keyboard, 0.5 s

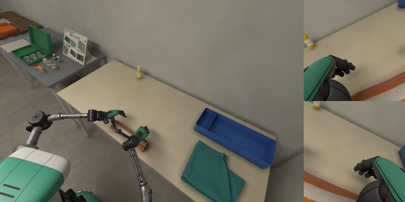R -79 883 499, -12 95 29, 58 -17 79, 93, tips 15 -7 124, 21 101 125, 4 101 126, -13 101 122, -28 101 104. L -220 882 606, 31 95 -2, -57 17 -80, 94, tips 15 7 124, 21 -101 126, 4 -101 126, -13 -101 122, -28 -101 104. Base. Camera 1761, 1 74 68, 100 -1 0

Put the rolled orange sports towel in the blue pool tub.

R> a3 f13 s12 k1 j1 z3 thumb 1 -3 -1 index 0 2 -1 middle 0 3 0 ring 0 3 0 little 0 2 -1 L> a5 f14 s14 k2 j1 z2 thumb 0 3 -1 index 0 -2 -1 middle 0 -3 0 ring 0 -4 0 little 0 -2 -2
